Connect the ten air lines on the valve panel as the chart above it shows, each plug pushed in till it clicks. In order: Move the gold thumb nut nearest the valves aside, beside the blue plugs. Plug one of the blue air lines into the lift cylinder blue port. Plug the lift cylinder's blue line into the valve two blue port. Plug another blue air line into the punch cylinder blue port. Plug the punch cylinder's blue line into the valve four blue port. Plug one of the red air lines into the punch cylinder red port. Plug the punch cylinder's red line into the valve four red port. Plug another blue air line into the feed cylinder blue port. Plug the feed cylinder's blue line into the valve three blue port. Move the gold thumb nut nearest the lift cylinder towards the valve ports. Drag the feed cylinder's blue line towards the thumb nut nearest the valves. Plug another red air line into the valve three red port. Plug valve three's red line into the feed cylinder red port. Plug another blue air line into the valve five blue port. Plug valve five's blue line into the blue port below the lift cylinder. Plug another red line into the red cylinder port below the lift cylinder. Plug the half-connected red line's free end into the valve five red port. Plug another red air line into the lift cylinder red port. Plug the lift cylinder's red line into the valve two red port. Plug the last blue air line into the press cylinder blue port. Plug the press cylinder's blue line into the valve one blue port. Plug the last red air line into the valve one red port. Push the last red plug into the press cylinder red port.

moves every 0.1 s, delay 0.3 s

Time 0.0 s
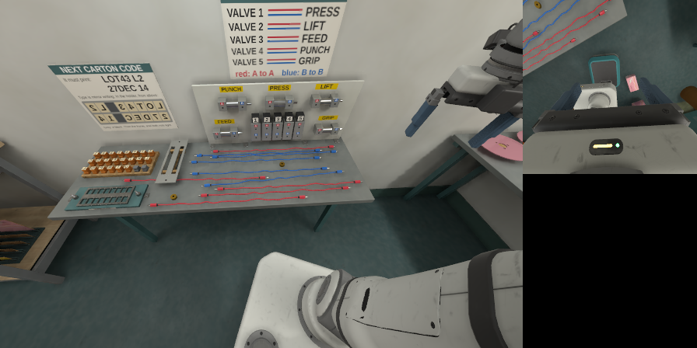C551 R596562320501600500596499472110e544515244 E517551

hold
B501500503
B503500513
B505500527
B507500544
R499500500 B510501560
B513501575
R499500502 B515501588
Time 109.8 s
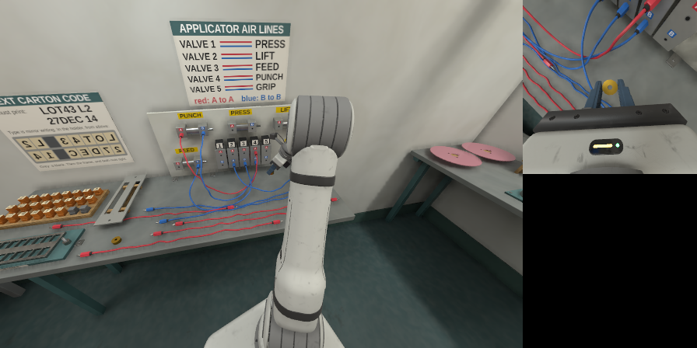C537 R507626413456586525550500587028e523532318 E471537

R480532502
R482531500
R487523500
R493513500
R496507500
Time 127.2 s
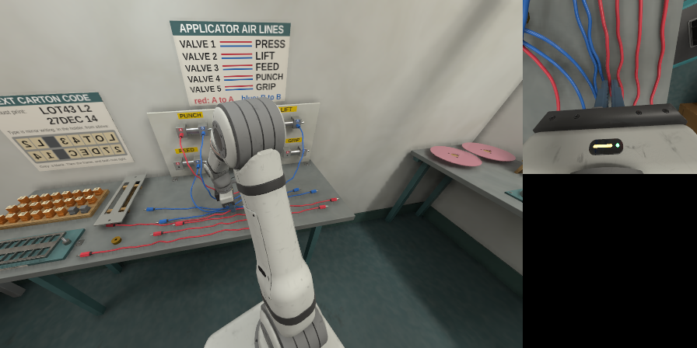C537 R469648375515599504522500402005e496531311 E471537

hold
hold
hold
R508484500500500499500
R517471501500500497500
R533473505502500493500
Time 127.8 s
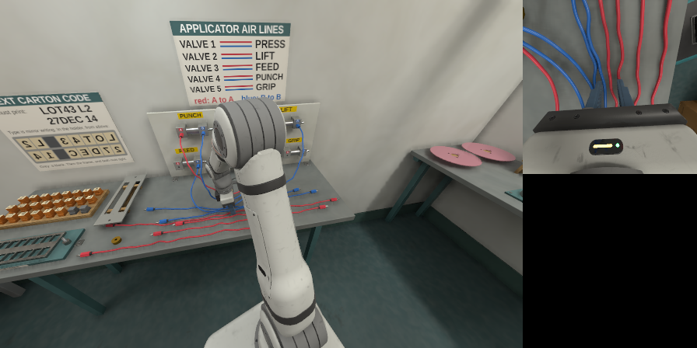C537 R469649375513599504522500403026e496531311 E471537

R546485510503499488500
R553492513503499485500
R555495513503499484500
R556497514503499484500
R555498514503499485500
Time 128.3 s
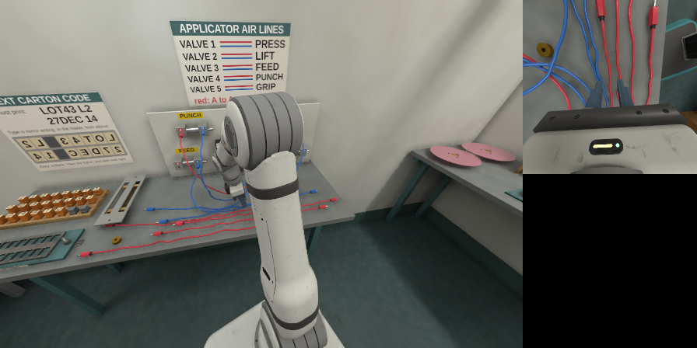C537 R488638379528596507523500403026e502528306 E471537

R548501513503499489500
R537505511502499493500
R521505507
hold
R501499500
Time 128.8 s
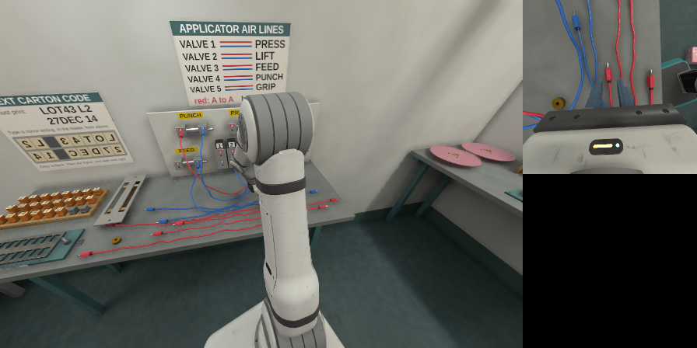C537 R513638386548587512525500403026e506529310 E471537

hold
R500500500
hold
R500507501
R502518502
R502522502500499500500
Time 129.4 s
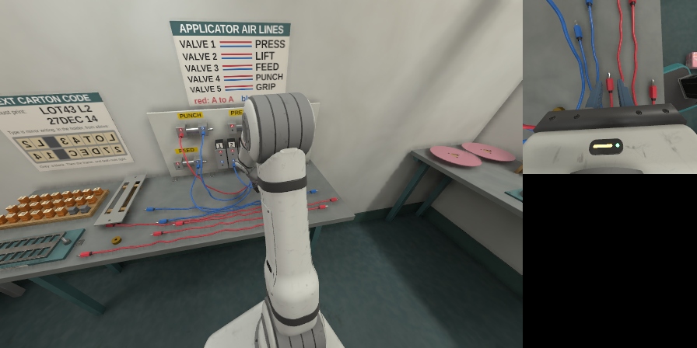C537 R515639386549587512525500403026e506529311 E471537

R501518500
R501513499
R500511500
R500508500
hold
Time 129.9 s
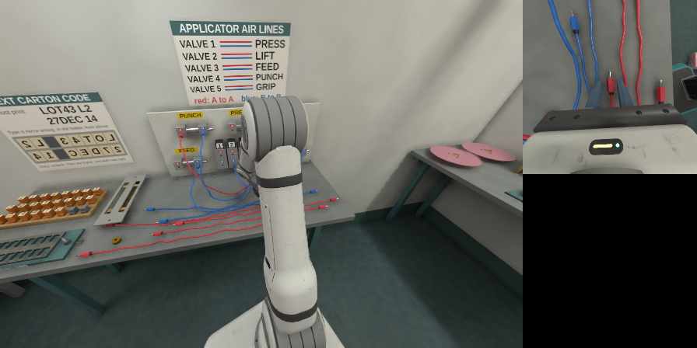C537 R516647387549586513526500403026e505531316 E471537

hold
hold
R500500500500500500474
hold
hold
hold
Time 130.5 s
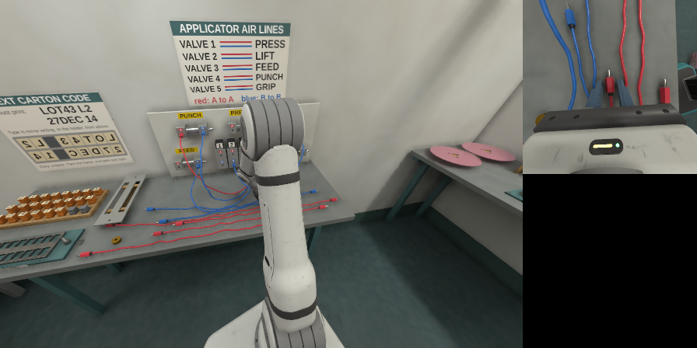C537 R516650387548586513526500403026e505532318 E471537

hold
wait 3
R518492500500499501500
R535485499500498501500
R544481497500497500500
R542481497500496499500
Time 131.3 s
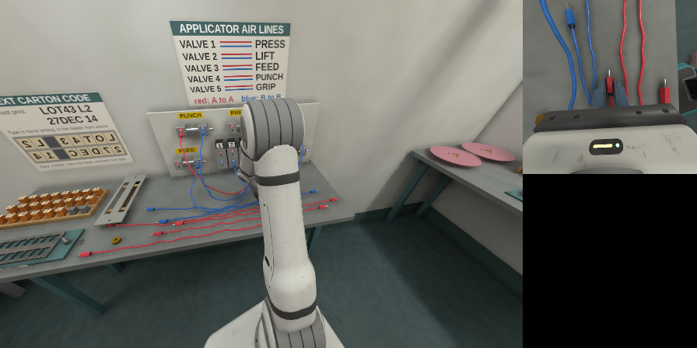C537 R516650387548587513526500403015e506531317 E471537

R541479499500495500500
R538476500500493500500
R528471502500488500500
R515467504500484500500
R501467506500481500500
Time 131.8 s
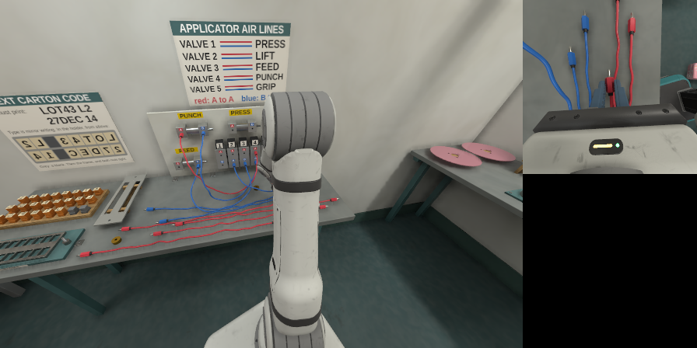C537 R537640386547587516532500405015e515527308 E471537

R489469507500480500500
R481472509500480500500
R477474509500480500500
R475476509500480500500
R473476509500480501500
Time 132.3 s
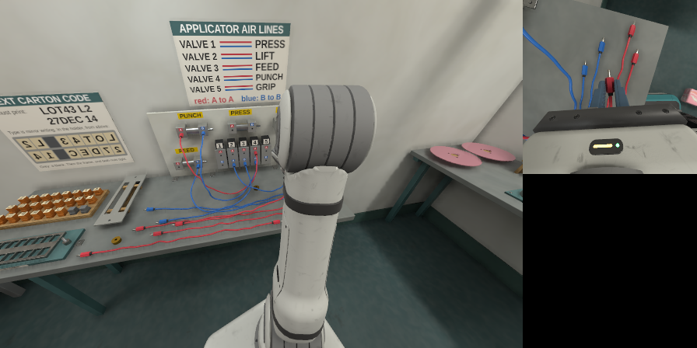C537 R542624389540587529558500419015e518523294 E471537

R471477509500480501500
R470479510500481501500
R468480510500480500500
R466482511500480500500
R464486513500480501500
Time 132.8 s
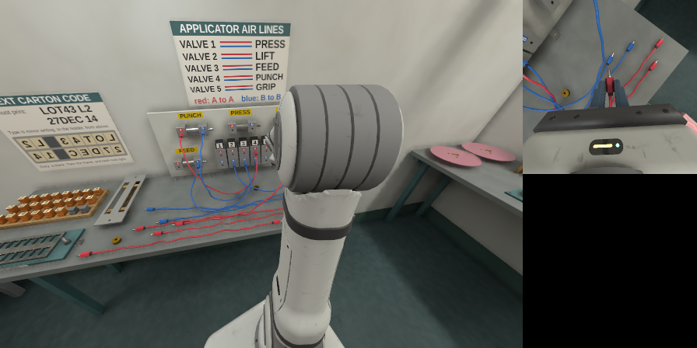C537 R527610394526587542585500448015e517521284 E471537

R463490516500480501500
R461496520500480501500
R459501524500480501500
R458509530500481500500
R459516535500482500500
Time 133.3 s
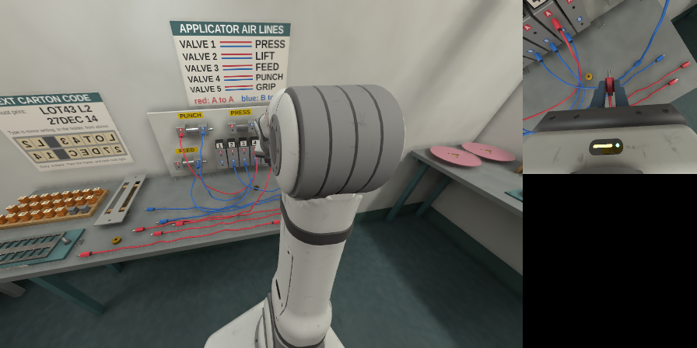C537 R508602400509587548598500482015e515522286 E471537

R463521538500485501500
R468521538500488501500
R476519536500491500500
R483517535500495500500
R489515535501498501500
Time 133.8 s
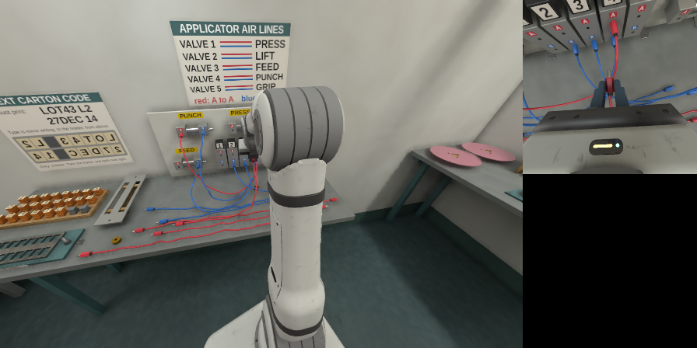C537 R487609417493588548599500514015e509527307 E471537

R492514533
R496508521
R499503507500500500500
hold
hold
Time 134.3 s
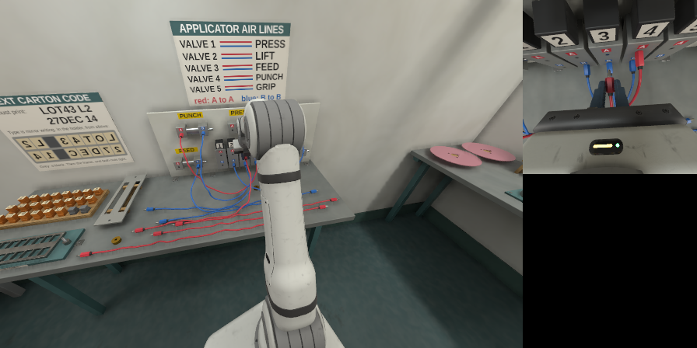C537 R479618435490587547598500521015e505535323 E471537

hold
hold
hold
R499499504
R498498507500499499500
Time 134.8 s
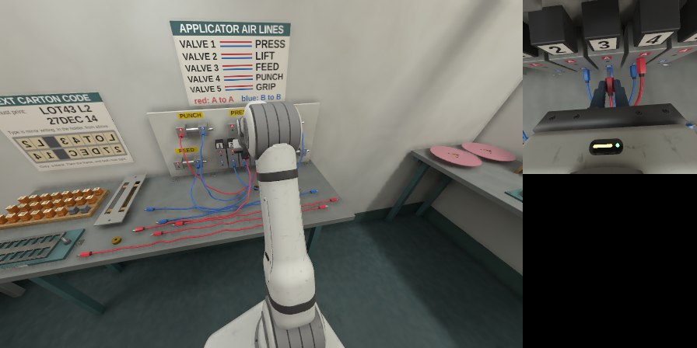C537 R479618436490587547598500521015e505535323 E471537

R498499509
R498499510
R498499511
R498500511
R498500511
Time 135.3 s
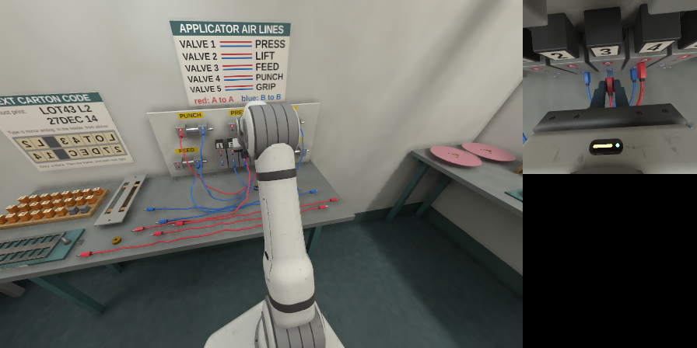C537 R478617439490588547598499522015e505537326 E471537

R498500513
R498500512
R498500514502500501500
hold
R499499508
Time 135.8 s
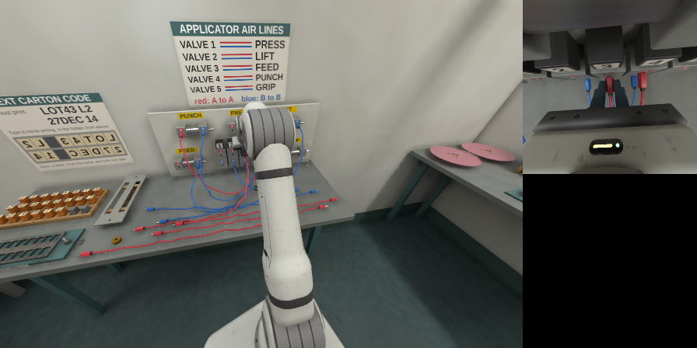C537 R477617443490589545598499522016e504540331 E471537

R500499504
R500499499
R501499498
hold
hold
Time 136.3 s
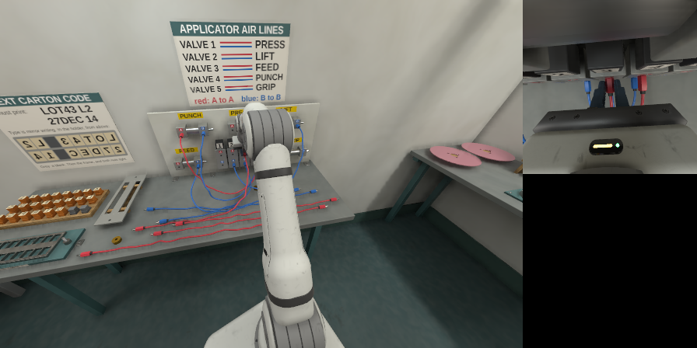C537 R477617444490589545598500522015e504540331 E471537

R501499498500500500510
hold
hold
hold
R500497499
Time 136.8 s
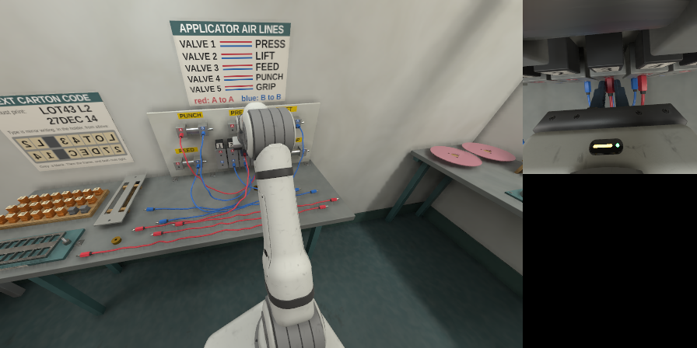C537 R477617443489588547598500522023e504539329 E471537

R502484490
R503471479500498500500
R500468469500495500500
R495475464500493500500
R488484458500489500500
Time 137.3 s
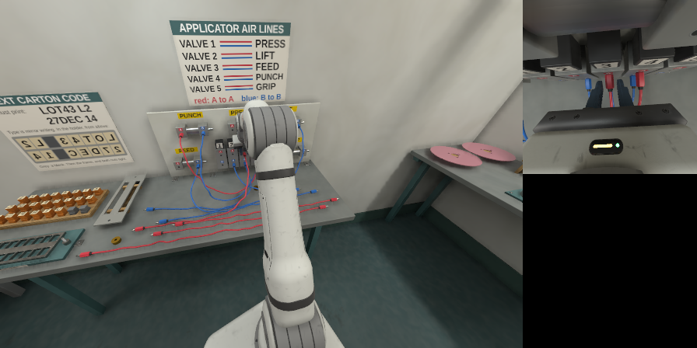C537 R478611439489587547597500523025e505536324 E471537

R483491453500486500500
R479497450500484500500
R476501449499483500500
R475504448499482500500
R474505448499482501500
